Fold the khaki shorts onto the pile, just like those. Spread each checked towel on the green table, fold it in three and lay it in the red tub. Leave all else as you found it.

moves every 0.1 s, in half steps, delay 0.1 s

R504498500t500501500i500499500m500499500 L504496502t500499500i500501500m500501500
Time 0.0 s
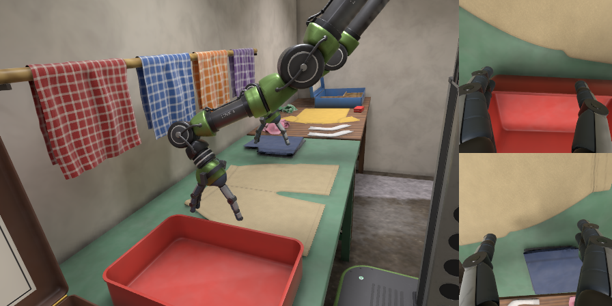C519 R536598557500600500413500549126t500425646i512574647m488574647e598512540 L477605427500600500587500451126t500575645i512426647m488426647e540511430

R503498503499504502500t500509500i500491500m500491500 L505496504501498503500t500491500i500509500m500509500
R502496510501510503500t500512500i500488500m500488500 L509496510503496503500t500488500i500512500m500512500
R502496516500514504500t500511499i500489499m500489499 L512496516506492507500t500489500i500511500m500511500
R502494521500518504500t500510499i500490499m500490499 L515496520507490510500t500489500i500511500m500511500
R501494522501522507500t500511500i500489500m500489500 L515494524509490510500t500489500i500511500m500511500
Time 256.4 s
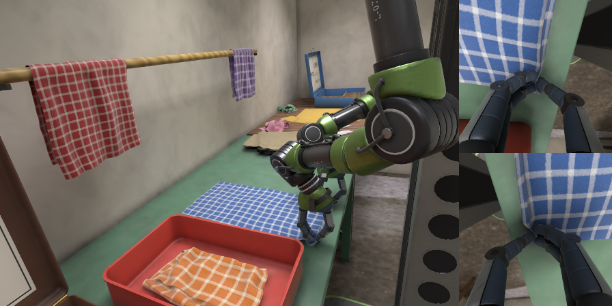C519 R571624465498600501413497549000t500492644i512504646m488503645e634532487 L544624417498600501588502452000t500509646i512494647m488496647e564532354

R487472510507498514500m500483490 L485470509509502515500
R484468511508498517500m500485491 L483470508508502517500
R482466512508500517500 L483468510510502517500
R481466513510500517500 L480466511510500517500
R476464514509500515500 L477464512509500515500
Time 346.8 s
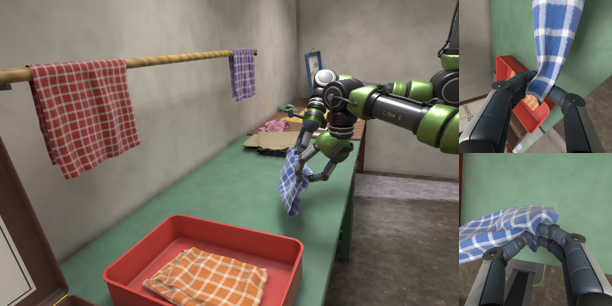C519 R547581474463593506524503597002t500489644i512509646m488507646e651538454 L538581427434574512573567487000t500510646i512496647m488494648e607538350

R469448556499500513500 L485448553500490500500
R468450558498500510500 L486450555500490500500
R469454561496500509500 L486454557500490500500
R471458561495500507500 L489458559500490500500
R476462559495500507500 L492462558500490500500
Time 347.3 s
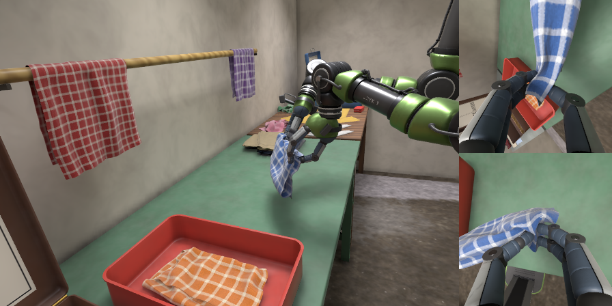C519 R540572486457590504524507597002t500489644i512509646m488507646e643537459 L535572438434574507574567492000t500510646i512496647m488494648e600538362

R478464556495502507500 L494466554500490500500
R482470551 L496470549500492500500
R485476544498500505500 L497476542500492500500
R492484529498500504500 L498482530
hold
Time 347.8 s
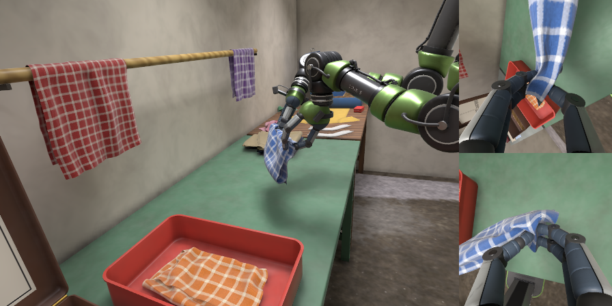C519 R536566496454589502524510597002t500489644i512509646m488507646e637535465 L534566448433574503574567496000t500510646i512496647m488494648e595536372

R498494504 Lm500515493
hold
hold
hold
hold
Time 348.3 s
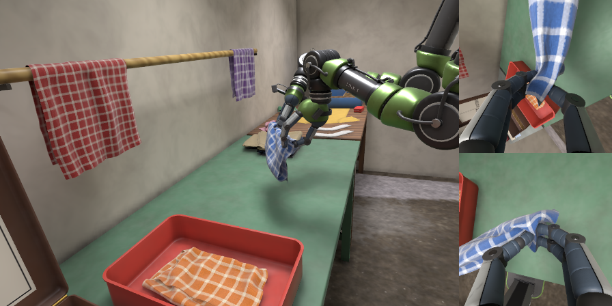C519 R536566496454589502524511596002t500489644i512509646m488507646e636535465 L534566448433575503574567496000t500510646i512496647m488494648e595536373

hold
hold
hold
hold
hold
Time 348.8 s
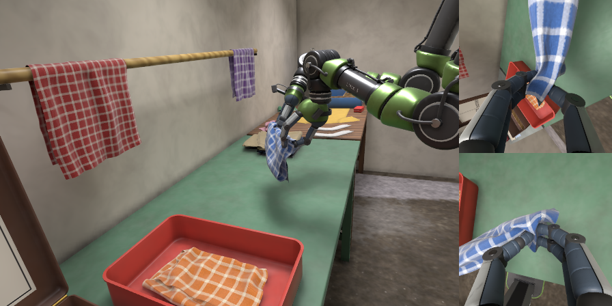C519 R535566496454589502524511596002t500489644i512509646m488507646e636535465 L534566448433575503574567496000t500510646i512496647m488494648e595536373

hold
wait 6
B501499503
B503498510
R501498498 B507495519
B511493529
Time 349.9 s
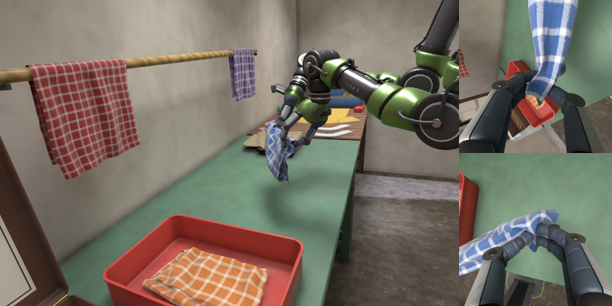C519 R533565495454589501522511597002t500489644i512509646m488507646e634535466 L532566447433574501574567498000t500510646i512496647m488494648e594536373

B515490539
B518489549
B521487556
B524486563
B526484569
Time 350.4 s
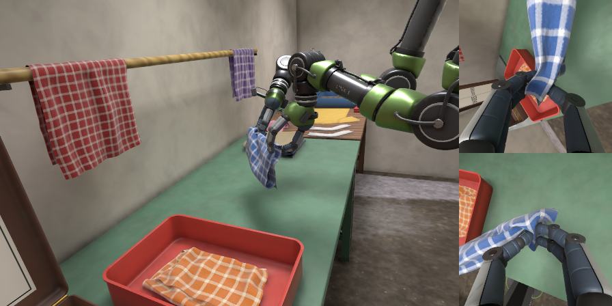C519 R512566484454589493506511599002t500489644i512509646m488507646e614535472 L519566436434575490574567510000t500510646i512496647m488494648e593536374

B528483575
B530482579
B531482581
L501500498 B531482582
B531482583
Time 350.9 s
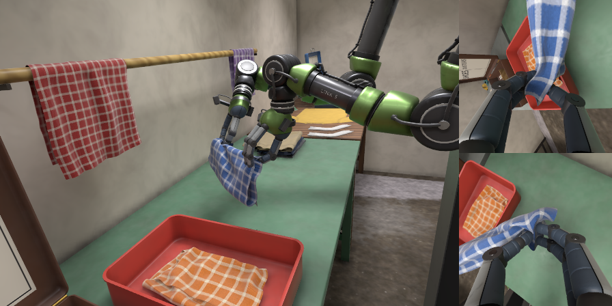C519 R482566457458589481478511597002t500489644i512509646m488507646e583535475 L502566413440575472568567531000t500510646i512496647m488494648e591536374

B531482582
B530482580
B529483576
B527484571
B525485565
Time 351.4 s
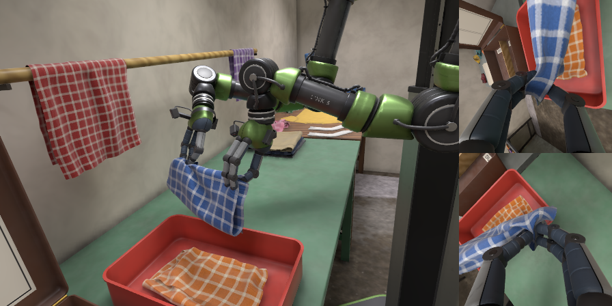C519 R460566421465589469451511586001t500489644i512509646m488507646e552535468 L492566385450575456556567549000t500510646i512496647m488494648e588536373

B522486559
B519488551
B516490543
B512493534
B508495524
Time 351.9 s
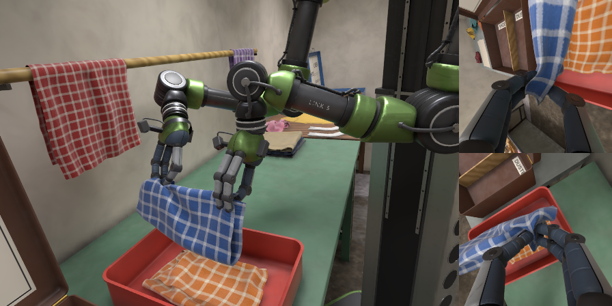C519 R452566395472589463435511575001t500489644i512509646m488507646e534535459 L490566366460575447546567559000t500510646i512496647m488494648e587536373

B505497513
hold
hold
hold
hold
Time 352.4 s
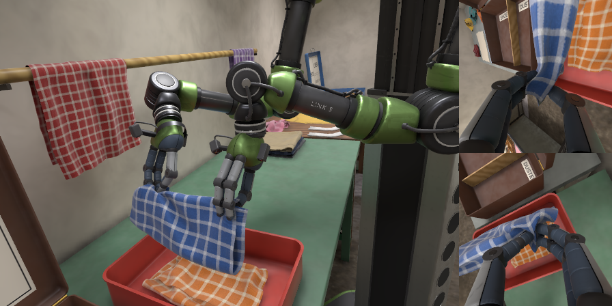C519 R451565390473589462432511573001t500489644i512509646m488507646e532535458 L490566362462575446544567560000t500510646i512496647m488494648e587536372

hold
hold
hold
hold
hold
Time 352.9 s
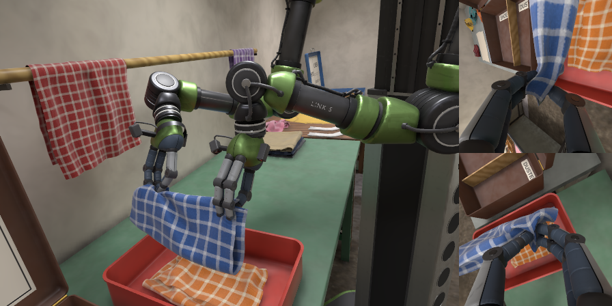C519 R451566390473589462432511573001t500489644i512509646m488507646e532535458 L490566362462575446544567561000t500510646i512496647m488494648e587536372

hold
R499504493500498500500 L502504496500498500500
R495508487502496501500 L499508493500496500500
R489514480503492499500 L496514489500494500500
R488518477504492500500 L495516487500494500500
R486520476504490500500 L494520484500494500500
R487524475504490500500 L494524484499492502500
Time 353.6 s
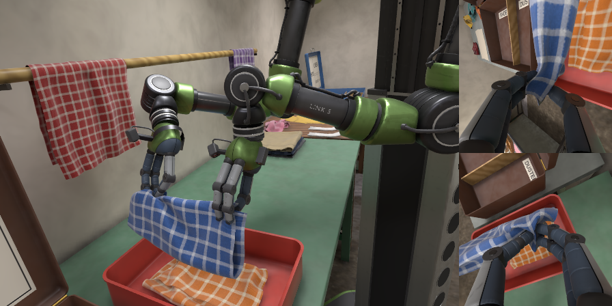C519 R449568387475589463430510571001t500489644i512509646m488507646e528534455 L489568361463575444542567562000t500510646i512496647m488494648e586536372

R487528475504488500500 L495528487501492503500
R487530475504488500500 L497530488502492501500
R489534475507488499500 L497534488503492499500
R489538475507488499500 L495538487505492498500
R489542475510486498500t500527484 L494544489506492496500
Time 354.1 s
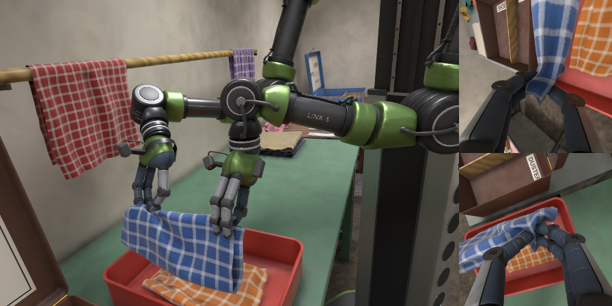C519 R447574382478591464425508565001t500490644i512509646m488507646e522531451 L488574358466575443538566564000t500510646i512496647m488494648e585535372

R490546478512486497500 L496548489508494497500
R491548481512486497500 L497550492508494497500
R495552487512488497500 L500552496508494497500
R498554495514488498500 L501554498506496496500
R502556501514490498500 L504556502506498496500
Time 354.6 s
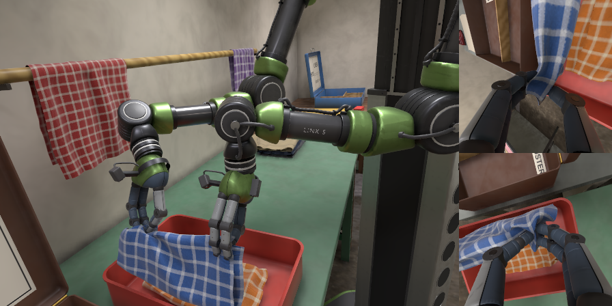C519 R444584378483594470419505559001t500490644i512509646m488507646e515527446 L487584356471579445537562569000t500510646i512496647m488494648e583535371

R507556505514490498500 L507556505506500496500
R508554508512490499500 L509556510505500498500
R511552516510492498500 L511554516505500498500
R513550521510492498500 L514550522505500498500
R518548530510494498500 L518546528
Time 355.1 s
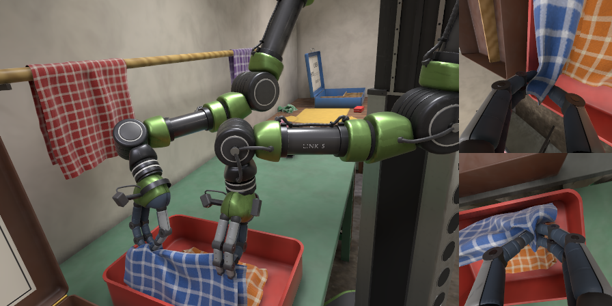C519 R445595380487596477416501554001t500490644i512509646m488507646e512525444 L488596358473581448538559572000t500510646i512496647m488494648e583535371

R520546533509494500500 L520544533505500498500
R523544537507494499500 L521542536
R521542538507494499500 L521542538505500498500
R521540536508494497500 L521540538
R520538535508496497500 L520538535
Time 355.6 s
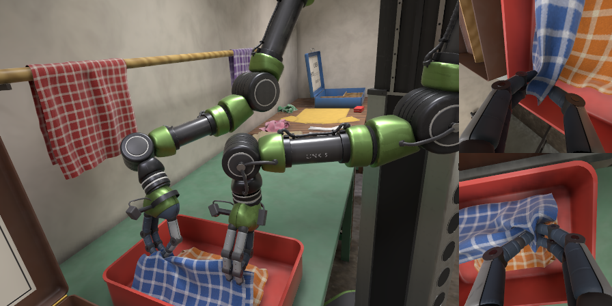C519 R449605386489598482414499550001t500490644i512509646m488507646e513526445 L491605364474583450538556573000t500510646i512496647m488494648e584535372

R520536533508496497500 L520536535504500500500
R520536533507496499500 L520534533505500498500
R520534533507496499500 L520532533
R519532532507496499500 L519530530
R518530530507498499500 L518528530503500499500
